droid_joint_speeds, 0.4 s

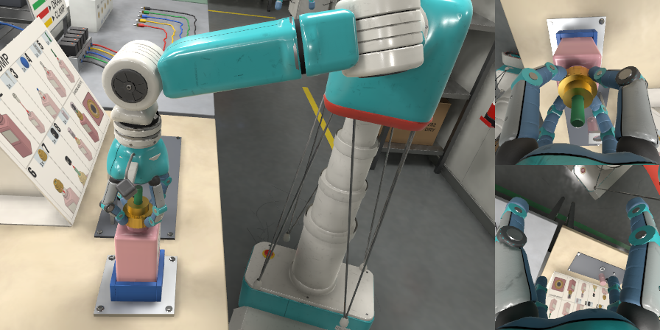R joints 103 26 -54 109 -70 104 -161, 281 -5 358, 0 0 -100, 0 100 0, 126, tips 0 -73 123, 72 0 123, 0 72 123, -72 0 123. L joints 55 103 -75 81 -71 71 51, 353 662 168, 0 0 -100, 47 88 0, 38, tips 0 26 122, 25 0 123, 0 -25 123, -25 0 123. Torso joints 469. Base. Camera 136 1101 591, 12 -82 -56, -96 -24 14

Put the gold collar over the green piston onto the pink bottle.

[0.00, 0.00, 0.00, 0.00, 0.00, 0.00, 0.00, 0.00, 0.000, 0.000, 0.000, 0.000, 0.000, 0.000, 0.000, 0.000, 0.000, 0.000, 0.000, 0.000, -0.08, -0.02, 0.10, -0.03, 0.00, 0.03, -1.74, 0.82, 0.000, 0.000, 0.000, 0.000, 0.000, 0.000, 0.000, 0.000, 0.000, 0.000, 0.000, 0.000, 0.000, 0.000, 0.000, 0.000]
